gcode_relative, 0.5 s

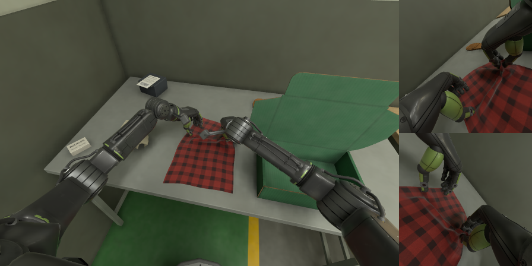R 604 10 51, 19 -7 -98, 94 29 16, 0, tips 13 34 123, 21 46 124, 4 45 125, -12 47 122, -28 90 109. L 622 148 51, 6 -21 -98, -88 45 -15, 41, tips 15 -19 125, 22 -76 127, 4 -74 126, -13 -75 123, -30 -77 112. Base. Head 12 47. Camera 102 18 597, 67 14 -73, 21 -98 0

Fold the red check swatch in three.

T2 G91 G1 X6.5 Y4.2 Z-6.8 A1.1 B1.8 C0.1 S58.9
T2 M100 (middle) -0.1 -2.1 0.0
T2 M100 (little) 0.4 -1.4 -0.6
